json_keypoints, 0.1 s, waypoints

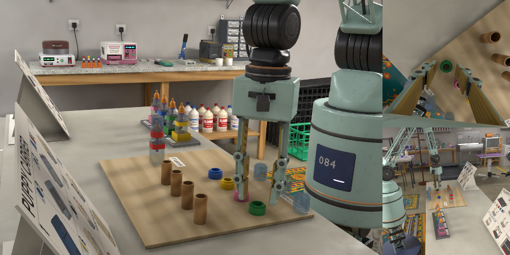R 565 63 63, 1 0 -100, 43 -90 0, 53. Base. Camera 1223 564 418, -65 -71 -26, -74 67 3
{"arm": {"points": [564.4, 62.3, 183.1, 549.3, 95.6, 63.2, 580.8, 30.0, 63.1]}, "base": [0.0, 0.0, 0.000]}

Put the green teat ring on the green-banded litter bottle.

{"arm": {"points": [562.7, 61.3, 156.8, 547.3, 94.3, 36.8, 578.9, 28.7, 36.8]}, "base": [0.0, 0.1, 0.000]}
